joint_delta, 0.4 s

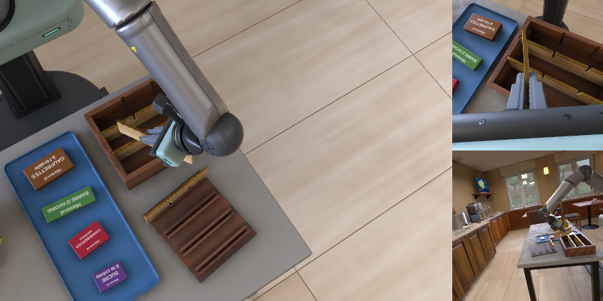R joints -32 54 -14 77 2 91 -14, 488 171 135, -56 -37 -74, -54 84 -1, 4. Torso joints 536. Camera 901 31 1148, -28 23 -93, 54 84 5

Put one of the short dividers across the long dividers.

R515459494590600470607496
